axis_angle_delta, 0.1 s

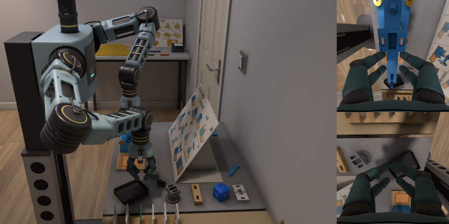R 303 -259 913, 0 1 -100, -100 0 0, 13, tips 18 -14 131, 19 15 131, -19 15 131, -19 -15 131. L 255 19 963, -1 0 -100, 100 1 -1, 28, tips 18 21 130, 19 -23 131, -19 -23 131, -19 23 131. Base. Camera 325 -1142 1572, 7 90 -43, 100 -7 2

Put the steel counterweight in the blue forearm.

right position: 0.4 1.8 -0.7; rotation: 0.01 0.00 1.00 10.8; gripper: 3.0; thumb: 0.0 -1.2 0.0; index: 0.0 1.1 0.0; middle: 0.0 1.2 0.0; ring: 0.0 -1.1 0.0
left position: 0.4 0.5 2.5; rotation: 0.02 0.02 -1.00 3.5; gripper: 2.8; thumb: 0.0 0.0 0.0; index: 0.0 0.0 0.0; middle: 0.0 0.0 0.0; ring: 0.0 0.0 0.0
base: 0.0 0.0 0.0
